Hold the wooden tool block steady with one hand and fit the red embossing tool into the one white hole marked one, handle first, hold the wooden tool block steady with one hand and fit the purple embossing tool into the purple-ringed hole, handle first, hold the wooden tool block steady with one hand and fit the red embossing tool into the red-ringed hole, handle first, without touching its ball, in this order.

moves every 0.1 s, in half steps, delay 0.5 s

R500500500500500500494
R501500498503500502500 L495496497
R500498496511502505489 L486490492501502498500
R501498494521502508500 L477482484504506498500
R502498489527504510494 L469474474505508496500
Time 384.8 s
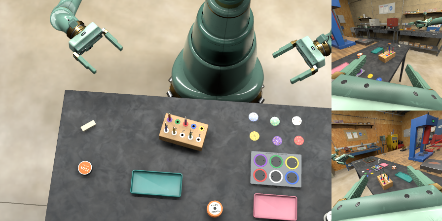C570 R439908446572508431432490427110e434889546 L584924445412517456460524589110e644899539

R501498487532504513500 L461470469505508496500
R502496485533504515493 L455466466507508497500
R502494485533506515500 L452464463508510495500
R501492487533508515494 L453462462506510494500
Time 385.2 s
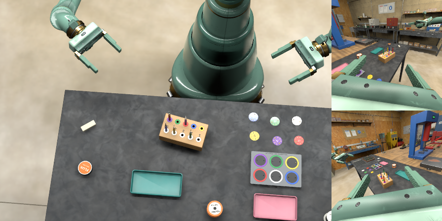C570 R439908446572514431432492427097e433888546 L582923444412518457461523589110e644899538

R502488485533508515500 L453462462506510494500
R503486480533508515493 L452462463508510495500
R504482479534508514500 L452462463508510495500
R505476477532510513494 L454462464505510496500
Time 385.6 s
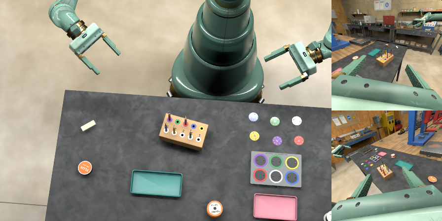C570 R440908443567536435430502429084e427882546 L573917437409522464468520593110e645898527

R509468475531514514500 L454462464505510496500
R513462471529516513493 L452462463508510495500
R520454468528520512500 L452462463506510494500
R531446465528522512494 L452462463506510494500
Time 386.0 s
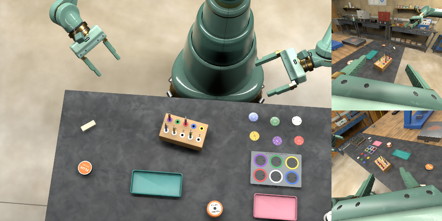C570 R441906439558558443425511434071e421874542 L562909429408527472476516596110e643895512

R541438464523526512500 L454462464506510494500
R547434466519528512494 L454462464506508494500
R555432468516530512500e526480424 L454462464507508497500
R563430471513532513493 L454462464507510497500
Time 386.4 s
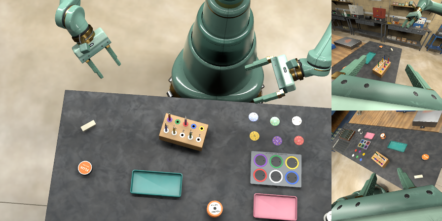C570 R443899433547575453418518446058e417865532 L552901421407531481484512598110e637890497

R567432471510532514500 L455464466506510494500
R572430474510532514494 L457464467506508494500
R575432478509534512500e539432421 L462468470505506496500
R575434481507534511493e540412428 L466470475503506495500
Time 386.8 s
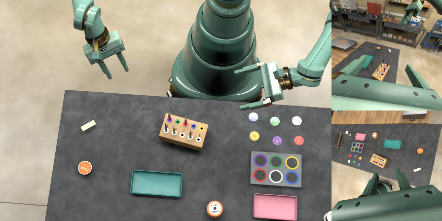C570 R452886425531586459407517467046e419859517 L541893413407535489491508599110e628883483

R572438483505532510500e543408437 L470474479502506497500
R568442485505530508500e551412444 L477480484502504497500
R555454491504524505500e544426459 L486488489503502499500
R536468494502516504500e534442476 L491492492
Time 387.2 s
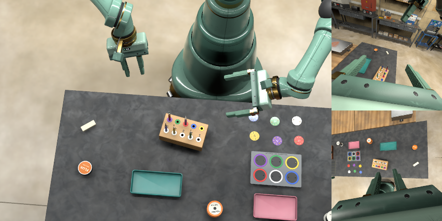C570 R467871419512592462401510492033e427852499 L531885405408538498499503600110e616873472

R520482498502508504500e519464488 L495496497501500498500
R510488499502504501500e510478495 L496492500
R504496500e503492499 L497498501
hold
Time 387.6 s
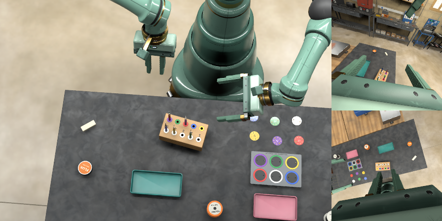C570 R482858415497594465401502516026e436833485 L526880401409540503503500600110e606863466

hold
hold
hold
hold
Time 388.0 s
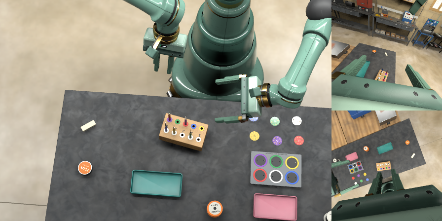C570 R486855414492594467402500522026e441824482 L524880400409541504504500600110e603860464

R501498503 L501498503
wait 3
R499500502 L499502502
R499506502e499502502 L499506502e494510501
R502516501e499508502 L500514500e494520501
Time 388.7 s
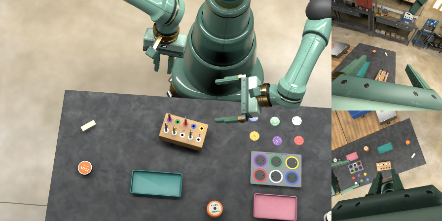C570 R486855414493594467402500522026e441824482 L524879400409541503504500600110e603861464

R502522501e499516502 L500522500e497528501
R502528501e497524501 L500530500e500534500
R500536500e497532501 L502536501e500540500
R499544502e497538501 L502544501e500544500
R499550502e494540501 L499550502e497546501
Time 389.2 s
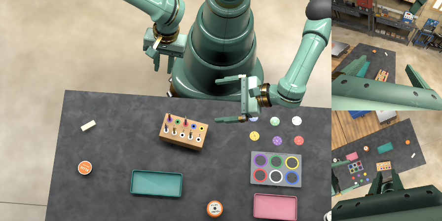C570 R486856414493594467402500522026e441824482 L524880400409541503504500600110e603861464

R502544501e497536501 L499544502e498542499
R500534500e498532499 L500534500e501540498
R500536500e498534499 L502536501e502542497
R501538503e498536499 L502538501e504542498
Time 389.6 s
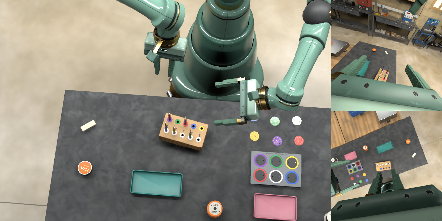C570 R486862414493594467402500522026e441829482 L524887400409541503504500600110e603869465

R501538503e497536498 L500538500e502542497
R499536502e497536498 L500536500e502544497
R500538500e497538498 L501538503e504546498
R500538500e498536496 L501538503e504544498
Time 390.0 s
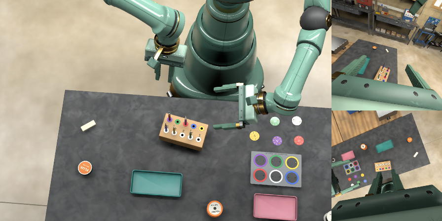C570 R486872414493594467402500522026e440837482 L524896400409541503504500600110e602878465

R502538501e497536498 L499538502e502542497
R500536500e497536498 L500538500e502542497
R499534502e498534496 L500534500e503542495
R499536502e498536496 L500534500e505544496
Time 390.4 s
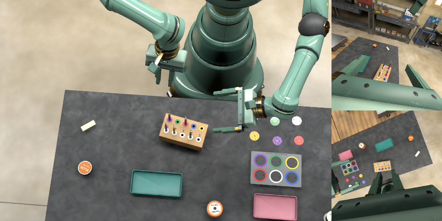C570 R486881414493594467402500522026e439845482 L524905400409541503504500600110e603888464

R502540501e498540496 L500538500e505546496
R502540501e498540496 L502540501e505548496
R500538500e496538495 L501538503e505546496
R500538500e496536495 L499538502e505544496
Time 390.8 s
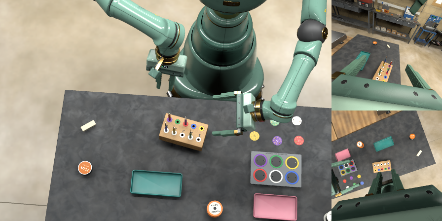C570 R486889414493594467402500522026e439853481 L524914400409541503504500600110e604897464

R501538503e496536495 L500538500e505544496
R501538503e496538495 L502538501e506546494
R500538500e496538495 L502538501e506546494
R500536500e496536495 L499538502e506544494
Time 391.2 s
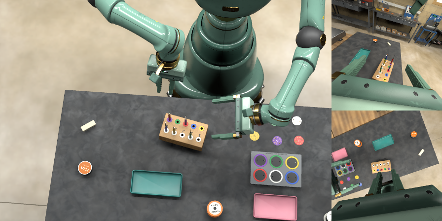C570 R486898414493594467402500522026e438861480 L524922400409541503504500600110e605907463

R500536500e496536495 L499536502e506544494
R499536502e497536493 L500534500e506544494
R501538503e494538494 L502536501e507544493
R502538501e495538492 L502538501e507544493
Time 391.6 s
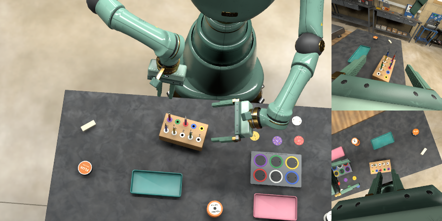C570 R486906414493594467402500522026e437869479 L524931400409541503504500600110e606917462

R500534500e497536493 L499536502e507544493
R499536502e495536492 L499536502e507546493
R499540502e494538494 L502538501e509546494
R500536500e495536492 L502536501e510544492
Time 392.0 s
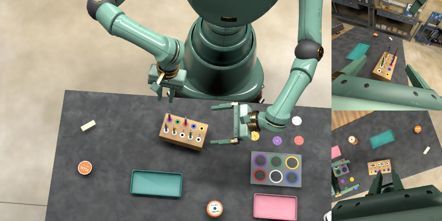C570 R486914414493594467402500522026e436877478 L524939400409541503504500600110e608927461

R502536501e495536492 L499536502e510544492
R501538503e495538492 L499538502e510544492
R499536502e495538492 L500536500e511544490
R501532503e494536491 L502532501e512544488
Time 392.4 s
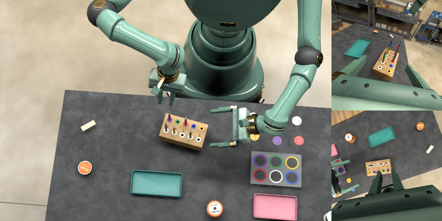C570 R486923414493594467402500522026e435885477 L524947400409541503504500600110e609937460

R501526503e495532492 L501526503e515542488
R501518503e496522495 L501518503e512530488
R501510503e498512496 L501510503e509514494
Le504502498
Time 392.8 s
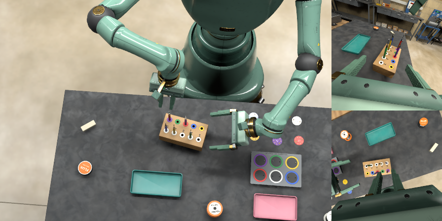C570 R486931414493594467402500522026e434894475 L524956400409541503504500600110e612946458

hold
L500500500
hold
hold
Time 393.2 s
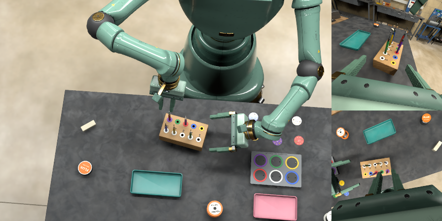C570 R486937414493594467402500522026e433900474 L524962400409541503504500600110e615955456

R503514502 L491510504499506502500
R509530501 L480522506500512504500
R509544501 L471532505501518506500
R509550501 L466536505501520506500
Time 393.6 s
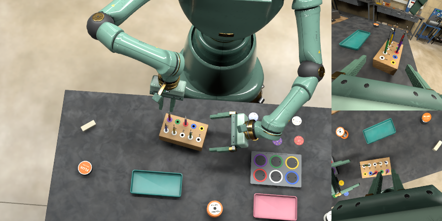C570 R486937414493594467402500522026e433901474 L524962400409541503504500600110e615955456

R504550500 L465534507500520507500
R502550501 L469532509500520507500
R499548502 L477524507501514503500
R501548503 L485514505499510502500
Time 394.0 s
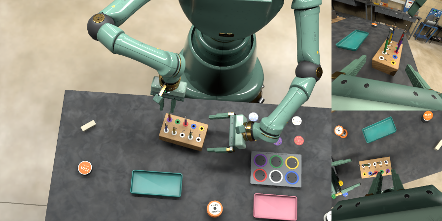C570 R487940414493594467402500522026e433902473 L522964400408539507508500600110e612955455

R502544501 L493508503
R500538500 L497504501500502500460
R500528500
R501518503 L499500502
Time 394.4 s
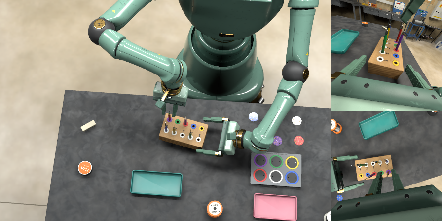C570 R488951414493594467402500522026e433908472 L515972401409534522523500597110e599952454

R502510501
R500504500
hold
hold
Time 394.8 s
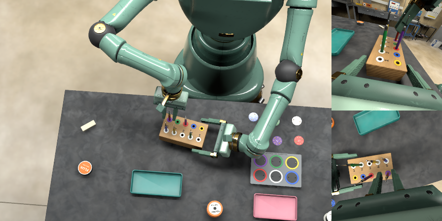C570 R488961414493594467402500522026e432914473 L513974402410534526528500596095e594949453

R501500503
hold
R499500502500500500491
R501498503
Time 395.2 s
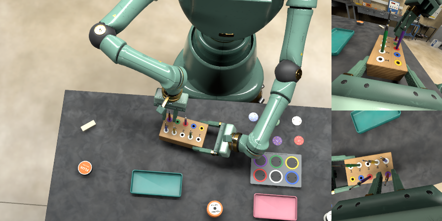C570 R488964414493594467402500522026e432915473 L513974402410534526528500596090e594949453

R501498506500500500483
hold
hold
hold
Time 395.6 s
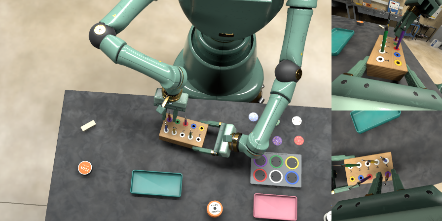C570 R488964414493594467402500522026e432915473 L513974402410534526528500596090e594949453

hold
hold
R499480502
R499460502
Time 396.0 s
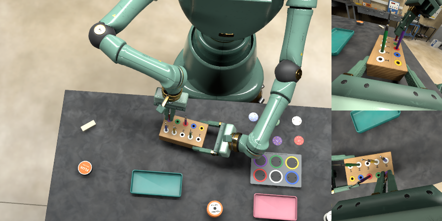C570 R488964415493594467402500522007e432915473 L513974402410534526528500596090e594949453

R502446501
R503446499
R510446487
R521452473
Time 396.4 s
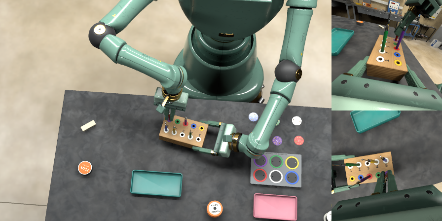C570 R488964415493594467402500522007e432915473 L513974402410534526528500596090e594949453

R546470463
R571488457
R587498462
R587500466
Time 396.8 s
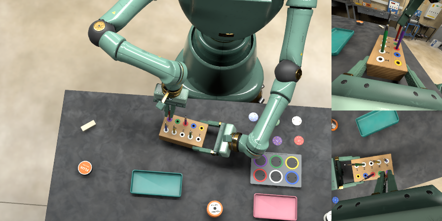C570 R488954415492594467402500522007e432910473 L513974402410534527528500596090e594949453

R570502459
R548506449
R526516462
R508522484
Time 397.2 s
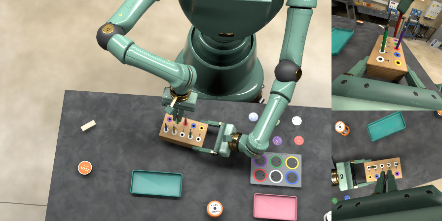C570 R498947407493594468402500522007e442905465 L513974402410534526528500596090e594949453

R500518496
R500512500
hold
R499502502
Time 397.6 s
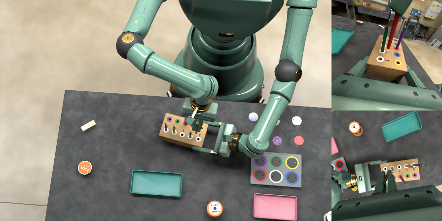C570 R513948398492594468402500522007e458905458 L513974402410534526528500596090e594949453

hold
R500500500
hold
hold
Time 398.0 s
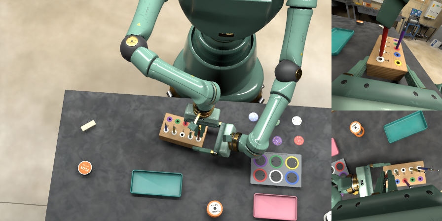C570 R514952396493594467402500522007e460907457 L513974402410534526528500596090e594949453

R499502502
R499504502
R500508500
R502510501
R502512501
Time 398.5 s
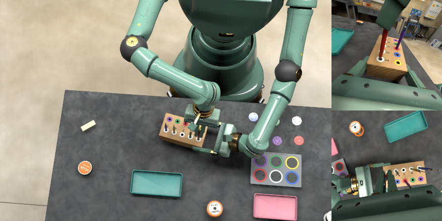C570 R514952396493594467402500522007e460908457 L513974402410534526528500596090e594949453

R499514502
R500522500
R500528500
R500530500
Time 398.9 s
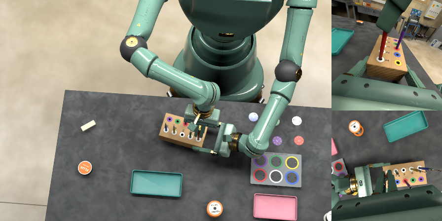C570 R514953396493594467402500522007e460908457 L513974402410534526528500596090e594949453

R499530502
R499522502
R500514500
hold
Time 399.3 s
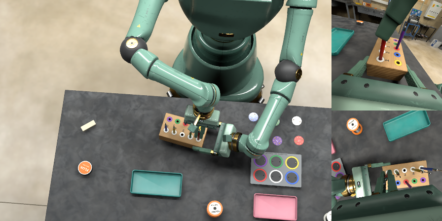C570 R514957396493594467402500522007e460910457 L513974402410534526528500596090e594949453

hold
hold
R502500501500500500510
hold
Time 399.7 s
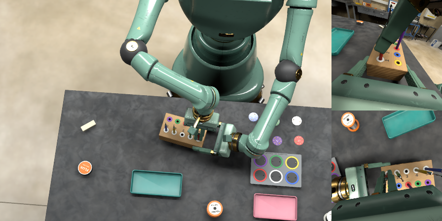C570 R514963396493594467402500522007e459914457 L513974402410534526528500596090e594949453

hold
hold
R499488502
R499468502
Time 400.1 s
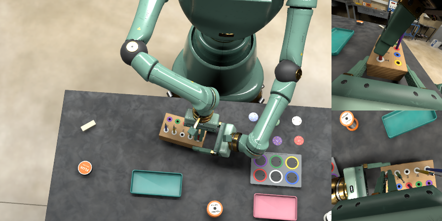C570 R514964396493594467402500522007e459915457 L513974402410534526528500596090e594949453

R499444502
R500424500
R493422512
R479434530
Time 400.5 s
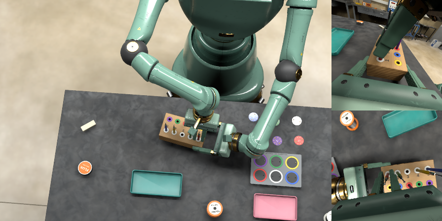C570 R514964396493594467402500522017e460915457 L513974402410534526528500596090e594949453

R462456550503500499500
R447482566506502499500
R452516562506502499509
R472548537503500499500
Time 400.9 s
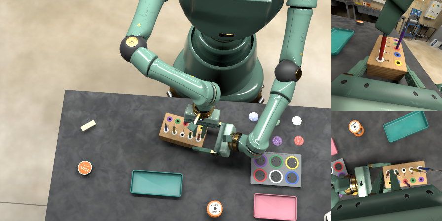C570 R514951396493594467402500522017e460908457 L513974402410534526528500596090e594949453

R491568515
R497574505
R499562502
R499546502
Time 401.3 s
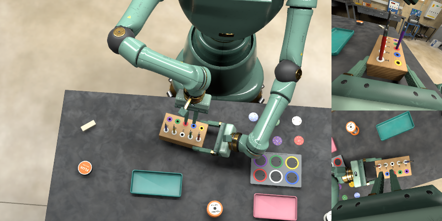C570 R505944407493595469403500522018e450902462 L513974402410534527528500596090e593949453

R499528502
R499514502
R502506501
hold
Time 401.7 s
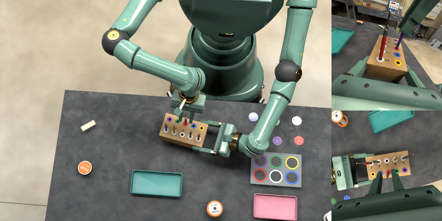C570 R503958410493595469402500522026e444910464 L513974402410534526528500596090e594949453

hold
hold
R499498502500500500491
hold
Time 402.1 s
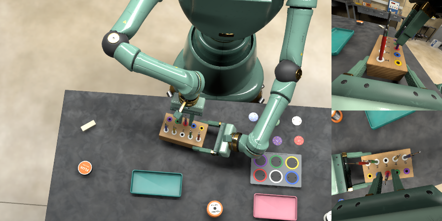C570 R502963410493595469403500522026e444914464 L513974402410534526528500596090e594949453

hold
R502500501
R502500501500500500483
hold
hold
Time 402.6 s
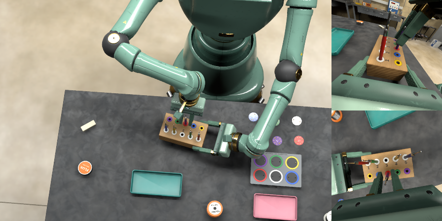C570 R503964410493595469402500522017e444914464 L513974402410534527528500596090e594949453

hold
hold
hold
R502480501
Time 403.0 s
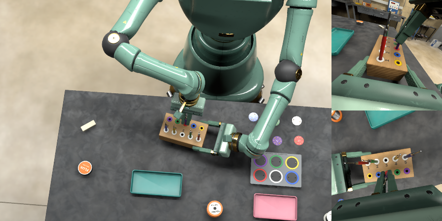C570 R503964411493595469403500522007e444914464 L513974402410534527528500596090e594949453

R501458503
R501444503e500476500
R496442502
R481446505
R463456510
R442476518
R432496519
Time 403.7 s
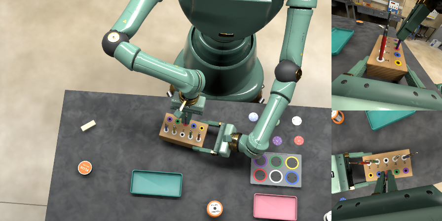C570 R503959411493595469402500522007e444911464 L513974402410534527528500596090e593949453

R448514515
R477524507
R494520501
R497512501
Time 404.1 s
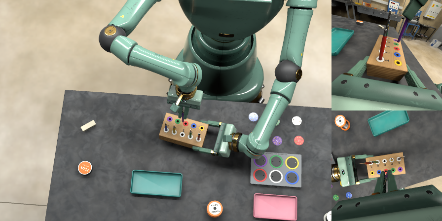C570 R499948412493595469402500522007e441906466 L513974402410534527528500596090e594949452

R499506502
hold
hold
hold
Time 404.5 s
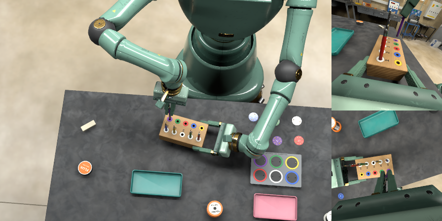C570 R488950415494595469402500522007e433908472 L513974402410534527528500596090e594949453

R501502503503500499500
R501506503
R500508500
R500508500502500501500
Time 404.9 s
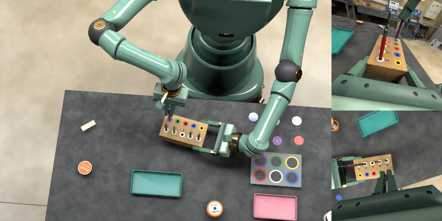C570 R488952415493595469402500522007e433909472 L513974402410534527528500596090e594949453

R500512500
R501516503500500500500
R501522503
R500528500
R500530500
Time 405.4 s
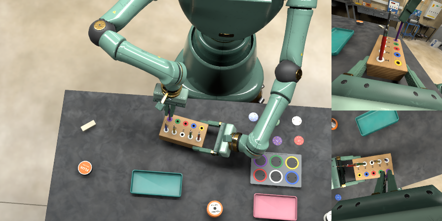C570 R488953415494595471402500522007e433909472 L513974402410534527528500596090e594949453

R500526500
R500522500
R500514500
R502508501
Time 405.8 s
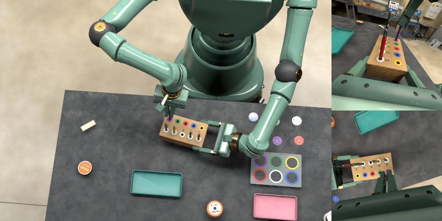C570 R488957415493595471402500522007e433911472 L513974402410534527528500596090e594949453

hold
hold
R500500500500500500519
hold
